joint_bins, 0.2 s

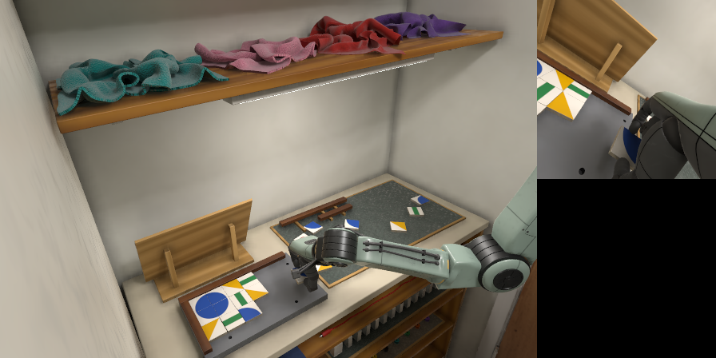R joints -61 13 93 -41 -87 62, 459 409 66, 13 -2 -99, 99 -11 13, 27, tips 22 25 129, 22 88 130, 8 54 76, -14 51 67. Torso joints 712. Camera -152 783 769, 79 -38 -48, -46 -89 -6

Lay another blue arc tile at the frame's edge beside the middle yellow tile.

115 144 100 121 143 134 28 128 128 128 128 128 128 128 128 128 128 128 128 128
